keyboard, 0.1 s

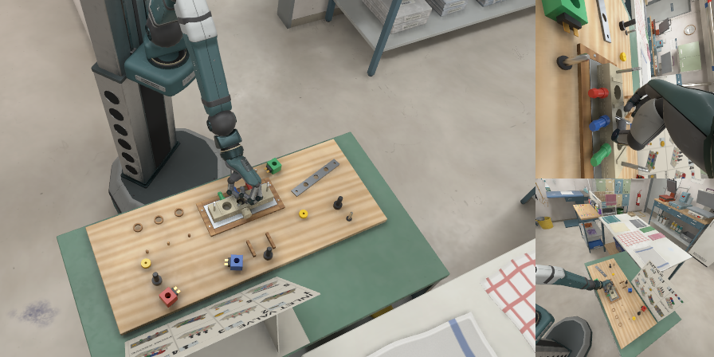R 26 1209 689, -21 84 -50, 88 -6 -47, 10, tips 18 29 106, 18 64 108, 6 43 73. Base. Camera 1264, 7 84 54, 100 -8 0

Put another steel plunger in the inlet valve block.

> d2 r12 w4 z2
